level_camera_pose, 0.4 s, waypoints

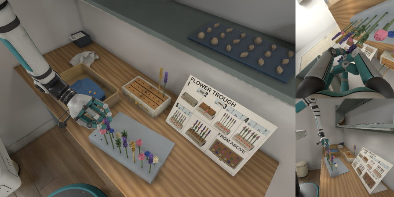R -151 570 362, 78 50 -37, 43 1 90, 19, tips 0 -9 146, -10 3 116, 13 18 146, -12 18 146, 20 7 91. Base. Camera 847, 1 76 65, 100 -2 0
R462643340578550463543501590019t500500500i500500500m500500500r500500500l500500500 B500500500

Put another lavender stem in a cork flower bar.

R462626348581547464537507593005t500507496i498501496m499496498r503495497l499500503 B500499500
